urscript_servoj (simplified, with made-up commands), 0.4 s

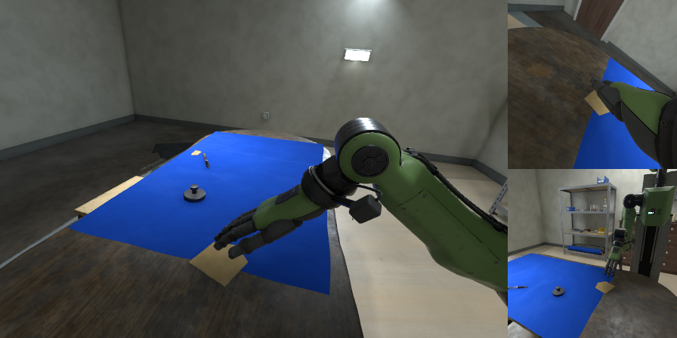R joints -5 2 131 -95 4, 403 -166 644, -10 1 -99, 99 -6 -10, 30, tips 56 103 75, 27 143 97, 4 153 102, -18 145 97. Torso joints 505. Camera 393 124 939, 18 -89 -42, -97 -23 7
servoj([-0.0848, 0.0366, 2.2781, -1.6522, 0.0697])
rq_move(176)
set_thumb([0.056, 0.103, 0.075])
set_index([0.027, 0.143, 0.097])
set_middle([0.004, 0.153, 0.102])
set_ring([-0.018, 0.145, 0.097])
set_torso([0.505])

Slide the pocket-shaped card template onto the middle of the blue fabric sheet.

servoj([-0.1493, 0.0346, 2.1495, -1.4606, 0.0627])
set_thumb([0.056, 0.104, 0.075])
